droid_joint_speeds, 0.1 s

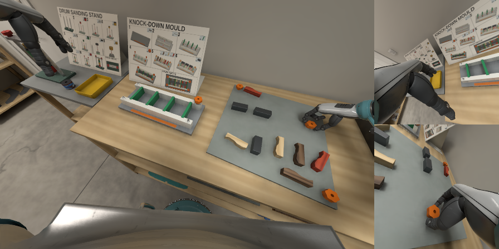R joints 75 77 -78 72 120 -52 -58, 510 -509 849, 0 -1 -100, 79 62 -1, 22, tips 15 21 124, 15 72 126, 6 43 74. L joints 79 62 -25 119 67 -115 49, 466 365 1121, 0 0 -100, -97 -25 0, 96, tips 15 12 123, 21 -106 124, 4 -106 125. Torso joints 249. Base. Camera 164 5 1291, 57 4 -82, 7 -100 0

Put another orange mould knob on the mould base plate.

[0.00, 0.00, 0.00, 0.00, 0.00, 0.00, 0.00, 0.83, 0.000, 0.000, 0.000, 0.000, 0.000, 0.000, 0.000, 0.000, 0.000, 0.00, 0.00, 0.00, 0.00, 0.00, 0.00, 0.00, 0.00, 0.000, 0.000, 0.000, 0.000, 0.000, 0.000, 0.000, 0.000, 0.000, 0.000, 0.000, 0.000, 0.00]
